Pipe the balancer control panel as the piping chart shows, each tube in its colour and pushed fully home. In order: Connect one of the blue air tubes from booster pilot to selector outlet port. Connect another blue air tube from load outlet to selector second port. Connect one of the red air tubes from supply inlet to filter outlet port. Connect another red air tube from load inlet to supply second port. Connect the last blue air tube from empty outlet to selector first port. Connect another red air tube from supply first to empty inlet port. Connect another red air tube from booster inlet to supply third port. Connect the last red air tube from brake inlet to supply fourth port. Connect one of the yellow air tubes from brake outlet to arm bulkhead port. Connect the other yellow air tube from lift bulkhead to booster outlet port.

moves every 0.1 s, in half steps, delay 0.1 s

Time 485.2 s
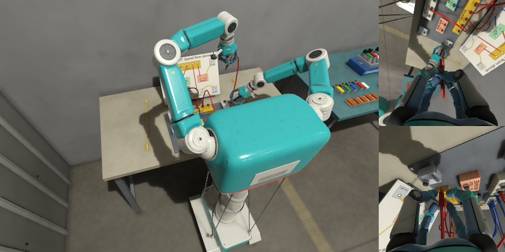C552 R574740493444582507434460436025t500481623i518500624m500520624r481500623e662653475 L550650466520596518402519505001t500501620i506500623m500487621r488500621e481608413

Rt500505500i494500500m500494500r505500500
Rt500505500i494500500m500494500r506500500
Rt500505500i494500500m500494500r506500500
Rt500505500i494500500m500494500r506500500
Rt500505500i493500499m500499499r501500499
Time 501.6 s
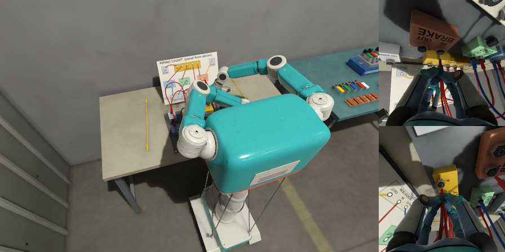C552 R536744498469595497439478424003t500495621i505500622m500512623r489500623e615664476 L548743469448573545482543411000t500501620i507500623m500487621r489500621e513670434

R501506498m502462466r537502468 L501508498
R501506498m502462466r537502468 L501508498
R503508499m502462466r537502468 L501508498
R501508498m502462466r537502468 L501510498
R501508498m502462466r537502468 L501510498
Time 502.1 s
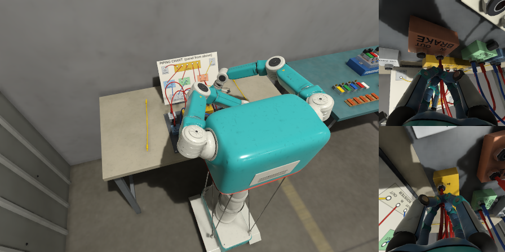C552 R537747498469595497438478424003t500495621i505500622m500512623r489500623e614665475 L548746469448573545482542411000t500501620i507500623m500487621r488500621e513672433

R501508498m502462466r537502468 L501508498
R501512498m502462466r537502467 L501510498t500485489i470500475m500525482r525500482
R501514498m502462466r537502467 L501512498t500483486i467500471m500528478r528500478
R501514498m502462466r537502468 L500514500t500481484i465500467m500531475r531500475
R501518498m502462466r537502468 L500514500498500499500t500480482i464500464m500532472r532500472e499520496
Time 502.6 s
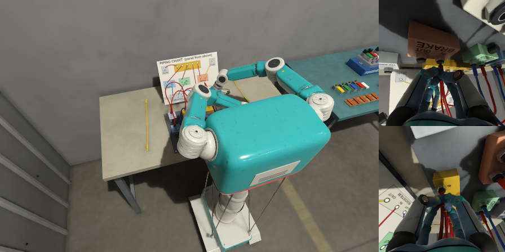C552 R537749498469595498438478424003t500495621i505500622m500512623r489500623e613666475 L548748469448572546482543411000t500500619i506500623m500487621r489500621e514674433

R501522498m502462466r537502467 L500518500m500532473
R501524498m502462466r537502467 L498520499r532500473
R501528498t500523481r537500466 L500522500
R499500502500500500500 L499498502500500500500
L499498502498500499500
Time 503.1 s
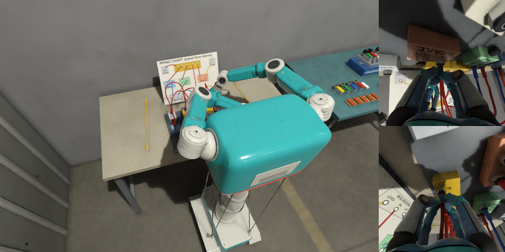C552 R537750498469595498438478424003t500495621i505500622m500512623r489500623e614667475 L548750469447572546482543412000t500500619i506500623m500487621r489500621e514676432

R497494501500500500500 L499498502
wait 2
R498494499
Rt500522482i466500467m500463468r536500469
R499494497t500512493i481500487m500479488r520500488 Lt500485487i468500471m500529477r528500477
Rt500499500i499500500m500499500r501500500 Lt500502498i488500489m500513492r511500492
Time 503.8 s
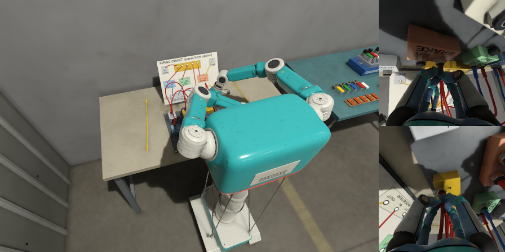C552 R537750498469595498438478424003t500495621i505500622m500512623r488500623e614667475 L548750469447572545482542411000t500500619i506500623m500487621r489500621e514676432

Rt500499500i501500500m500501500r499500500 Lt500517502i512500499m500493500r491500500
R499496497t500498499i502500499m500502499r498500499 L501498498499500497500t500521504i520500501m500486502r485500502
Rt500497499i503500499m500503499r497500499 Lt500522505m500484503r483500503
Rt500491500i511500499m500508499r492500499 L499498497500500500500t500514503r486500503
Rt500484501i518500500m500515499r485500499 Lt500507501m500496501r495500501
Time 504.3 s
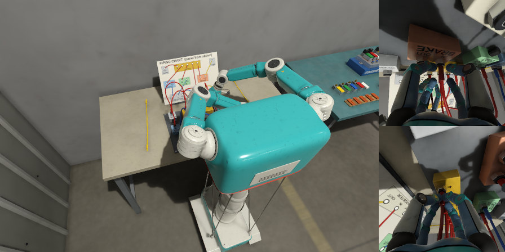C552 R536749498469595498438478424014t500489621i511500622m500517623r484500623e614667475 L548750469448573544483542411038t500524623i525500623m500473623r473500623e513676432

Rt500485501m500511500r489500500 Lr500500501
Rt500490501m500506501 Lm500501500r502500500
Rr498500501 Lm500501500
hold
hold
hold
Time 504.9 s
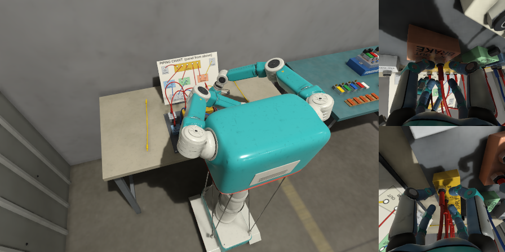C552 R536749498469595498438478424039t500474623i527500623m500527624r473500623e614667475 L548750469448573545483542411040t500527623i527500623m500473623r473500623e514676432

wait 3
R511490497 L508482490498502499500
R530476499 L522460473497502497500
R541454503 L525428470492504493500
R541432503499502502500 L518394479485508487500
R534418501499502504500e547438510 L508374488479510482500e446420511
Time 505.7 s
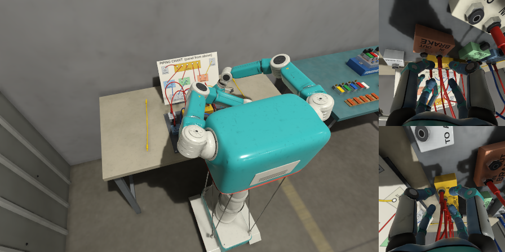C552 R544741499468595498438477425039t500474623i527500623m500527624r473500623e623659478 L553735464454578542481538409040t500527623i527500623m500473623r473500623e509668434

R528414499499502504500 L503370492477510482500e447420506
R528412499501504504500 L501370496477512482500
R529414501501504504500 L501370498477512482500e456412494
R534418499499502504500 L489372494473512480500e449416487
R539418496499502504500 L474378489467514478500e439436482
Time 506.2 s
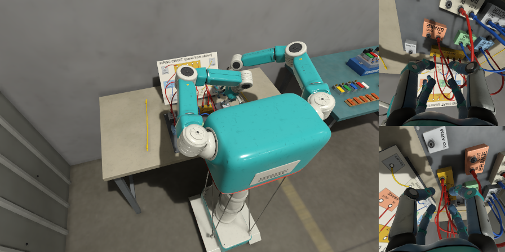C552 R552719499464593499437475427039t500474623i527500623m500527624r473500623e635644478 L552701463473593527475521405040t500527623i527500623m500473623r473500623e496646434

R549424493501504504500 L439410480465514478500e411472476
R559436488500504506500 L404458472465514478500
R570450486498504506500 L384500468467514480500
R578462486499504504500 L381522466470512484500
R584468484499504504500 L381532464473510485500
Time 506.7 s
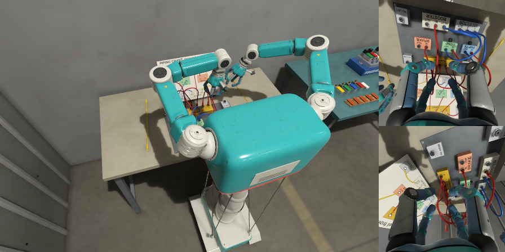C552 R568703497460591500435472429039t500474623i527500623m500527624r473500623e656635473 L528692456494600500464498407040t500527623i527500623m500473623r473500623e467647424

R585472484501502504500e585484465 L381534464473510487500
R587476487501502504500e583486460 L381534464473510487500
R586476489499504504500 L381534466472510489500
R587478491499504504500 L381534466472510489500
R587476493501502504500 L382532467472510489500
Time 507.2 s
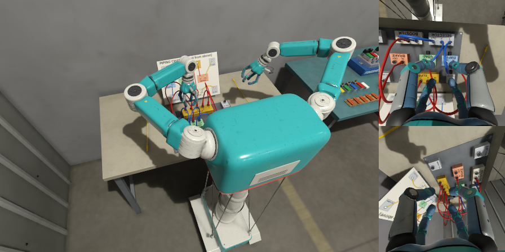C552 R591697494456590502434469431039t500474623i527500623m500527624r473500623e678632462 L496702447505597475454480413040t500527623i527500623m500473623r473500623e445657406

R587476493501502504500 L381532466472510490500
R585476491499504504500 L381534466472512490500
R585476486499504504500 L381534466470512490500
R583478479501504504500 L381532466471510492500
R582478470 L383536465473510493500
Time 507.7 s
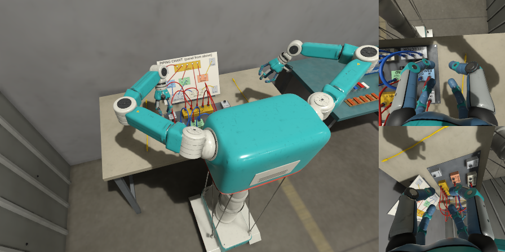C552 R614691491452588503433466434039t500474623i527500623m500527624r473500623e697633445 L464711438510586450444463426040t500527623i527500623m500473623r473500623e437662395

R580478463501502504500 L385540466473510493500
R577478458501502504500 L398558470474510496500e513460525
R574478455499504504500 L415578476480508497500e526462549
R573480453499504504500 L438602483485506499500e532514549
R572480450 L467618491
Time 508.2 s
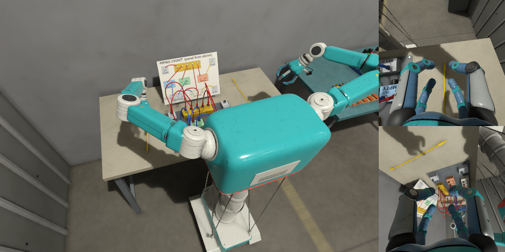C552 R635686480449586505433464436039t500474623i527500623m500527624r473500623e709634422 L440730431511573432437452439040t500527623i527500623m500473623r473500623e441661401

R561482457499502502500e522514421 L492608493
R545486467e515516442 L501580496
R528490480499500502500 L503544499
L502518501
hold
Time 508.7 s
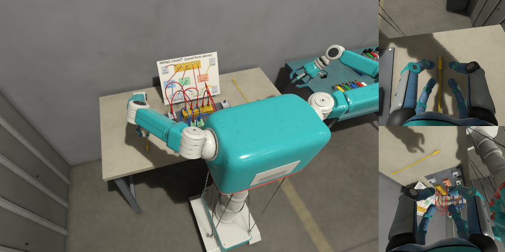C552 R645683472447585506433463436039t500474623i527500623m500527624r473500623e712637408 L439749430510572432437452440040t500527623i527500623m500473623r473500623e446674405

hold
hold
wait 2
L500496500
hold
hold
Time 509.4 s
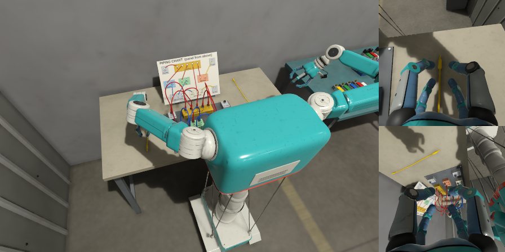C552 R645683472448585505433463436039t500474623i527500623m500527624r473500623e712637409 L439748431510572432437452440040t500527623i527500623m500473623r473500623e446673405

L501500498t500499500i499500500m500501500r502500500
L502510488t500496499i495500499m500505499r505500499
L506522477t500488496i483500494m500516494r516500494
R501498498 L510534465t500496499i495500498m500505498r506500498
L511542460499500502500t500491496i487500494m500513494r514500494
L509550467t500505502i507500503m500494503r493500503
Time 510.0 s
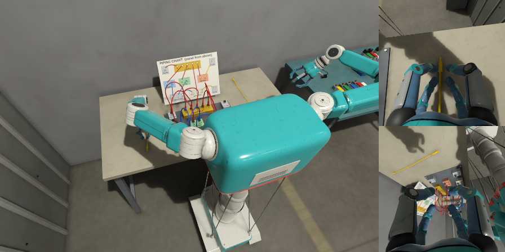C552 R645683472448585505433463436039t500474623i527500623m500527624r473500623e712637409 L440754425510572432437452440023t500519621i517500620m500483620r483500620e443676401

L506552477
L504538489m500491504
L501520496
hold
L501510496m500494502r494500502
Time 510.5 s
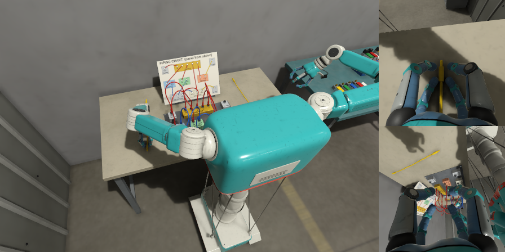C552 R645683472447585506433463436039t500474623i527500623m500527624r473500623e712637409 L441763422509572432437451440028t500523623i523500623m500482621r481500621e445681401

Lm500492503r493500503
L501508496500502500500m500491504r492500503
Lm500490504r491500504
Lm500488504r489500504
Lt500496500i496500500m500496504r497500503
